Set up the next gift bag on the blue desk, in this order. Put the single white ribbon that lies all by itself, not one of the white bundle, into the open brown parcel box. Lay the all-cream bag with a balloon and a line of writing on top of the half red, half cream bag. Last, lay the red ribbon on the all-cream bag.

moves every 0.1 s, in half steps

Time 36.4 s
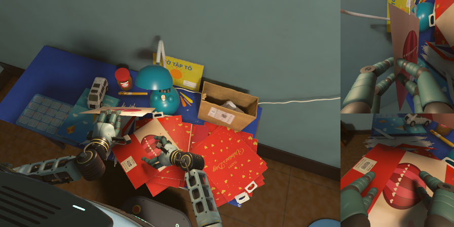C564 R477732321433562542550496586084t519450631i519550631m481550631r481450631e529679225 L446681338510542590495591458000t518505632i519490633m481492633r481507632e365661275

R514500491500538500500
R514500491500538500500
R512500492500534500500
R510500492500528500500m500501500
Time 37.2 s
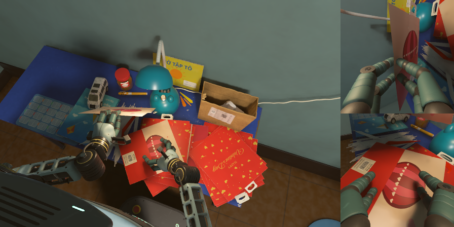C564 R480732319447562558571496570084t519450631i519550631m481550631r481449631e523679215 L446681338510542590495591458000t518505632i519490633m481492633r481507632e365662275

Rr500501500
Rm500501499
hold
Re511500502
Re528498507
R502500499503504501500m500501500e535498505
R503500497503510501500
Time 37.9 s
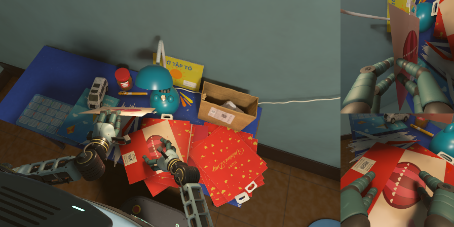C564 R480732319447562558571496570084t519450631i519550631m481550631r481449631e526678215 L446681338510542590495591458000t518505632i519490633m481492633r481507632e365661275

R507500495503516503500r500501501
R508500493503524503500
R510500492505530502500e447494457
R511500490505536502500e431492454
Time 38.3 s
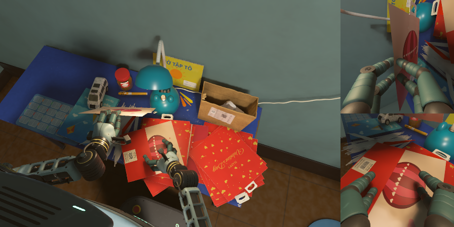C564 R481732319452560564578496562084t519450631i519550631m481550631r481449631e524678212 L446681338510542590495591458000t518505632i519490633m481492633r481507632e365662275

R511500490505538502500r500502500e425488454
R514502491505538502500m500501501e424486459
R514500491505538502500e417482463
R514500491505538502500e410478468
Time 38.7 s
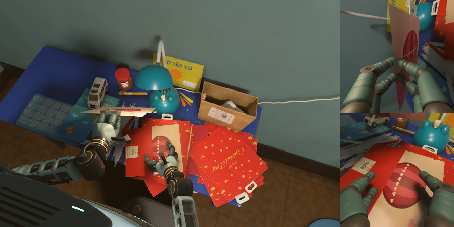C564 R483732318464558573588496547084t519450631i519550631m481550631r481450631e513676205 L446681337510542590495591458000t518505632i519490633m481492633r481507632e365661275

R514502491505536502500e414476473
R512502492504532501500e428478481
R510502492503524501500e447482487
Re466488493
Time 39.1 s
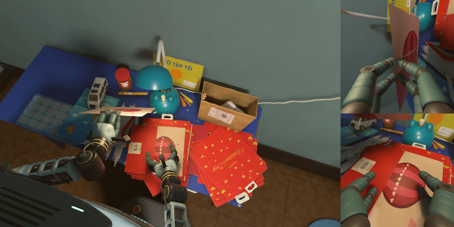C564 R485732317476556580595496531084t519450631i519550631m481550632r481450631e502673202 L445681337510542590495591458000t518505632i519490633m481492633r481507632e365662275

Rm500500499
hold
hold
R504482499500498500500r500502500
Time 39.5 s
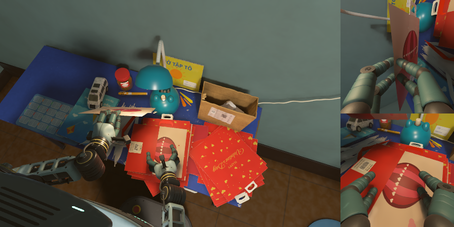C564 R485732316478556580596496528084t519450631i519550631m481550631r481450631e500672201 L446681337510542590495591458000t518505632i519490633m481492633r481507632e365662275

R512460498500494500500e498494488
R531432498500490500500e508494480
R554414496500488500500r500501500e528498477 L501498497
R585414496500488500500r500499500e557506480
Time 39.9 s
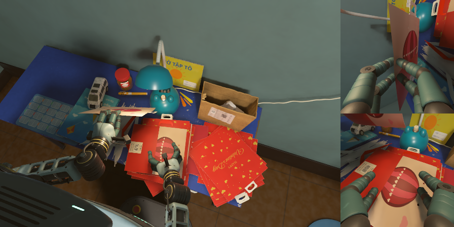C564 R489724316475556579595497532084t519450631i519550631m481550631r481451631e501672199 L446681338510542590495591458000t518505632i519490633m481492633r481507632e365661275

R611422495500490500500e579514485 L503498497
R628432498501492502500e597516492 L520500491
R637436497501492502500e615512496 L541500484498500501500
R639438498501492502500e623506500 L573500472
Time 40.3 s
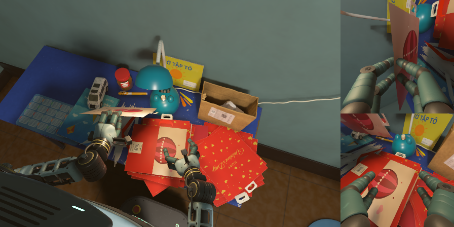C564 R506713315471556578593497537084t519450631i519550631m481550631r481450631e514674197 L447681337510543590495591458000t518505632i519490633m481492633r481507632e367663274

R641438497 L601500463496498501500
R642438499498494501500 L626500454496498499500
R641438497498494501500 L639500449494498500500
R639438498498494501500e599484516 L645502447494500500500e655550484
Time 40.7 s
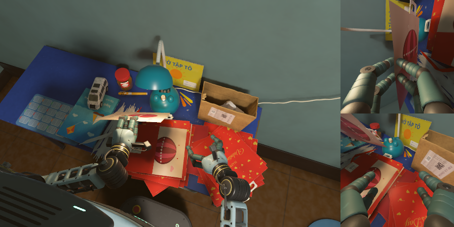C564 R527704315468557576592498540084t519450631i519550631m481550631r481450631e533673198 L464681331509545589496589456000t518505632i519490633m481492633r481507632e386675271

R639438498500494500500e591480517 L638512448494500500500e643534486
R639440498500494500500e584478522 L607546450492500501500e603518485
R637440499500494500500e581476525 L570582452489502500500
R633440498e576474529 L531608443485502501500
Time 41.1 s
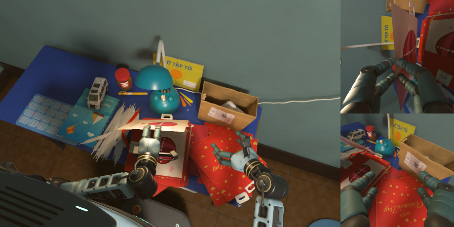C564 R549695315465557574590499543084t519450631i519550631m481550631r481450631e546670201 L483687323507548587495588452000t518505632i519490633m481492633r481507632e404679269

R625442499498496501500e568474531 L507620428483502500500
R601452499500496500500e556478527 L490622417483500500500
R578462498e542482523 L486622412484500501500
R548476498500498500500 L484624419485500501500
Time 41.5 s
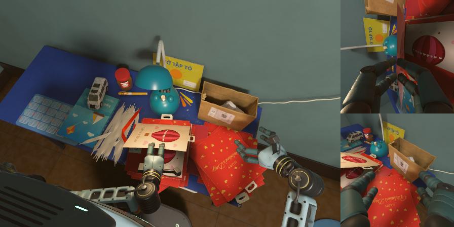C564 R566687315463557573589500545084t519450631i519550631m481550631r481450631e556666205 L483705312508555583495584445000t518505632i519490633m481493633r481507632e403679263

L487622426487500500500
L488618441489500500500
L490610453491500499500
L493594467492502501500
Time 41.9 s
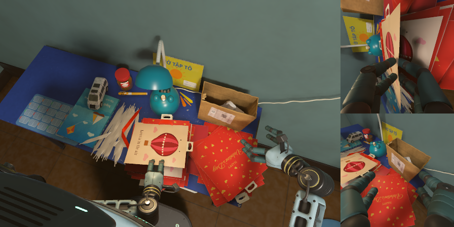C564 R569686315463557573589500546084t519450631i519550631m481550631r481450631e558666206 L482723302507559580494581441000t518506632i519490632m481493633r481507632e402678258

L494574477
L495546487
L497524492496500499500
hold
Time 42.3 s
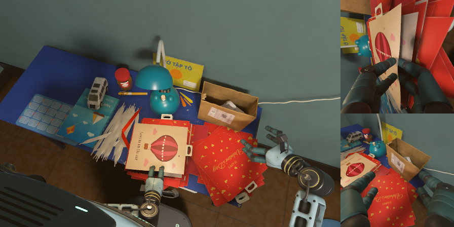C564 R569686315463557573589500546084t519450631i519550631m481550631r481450631e558666206 L481733299508561579494579439000t518506632i519490632m481493633r481507632e403678257

hold
hold
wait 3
R496498499 L496500501
hold
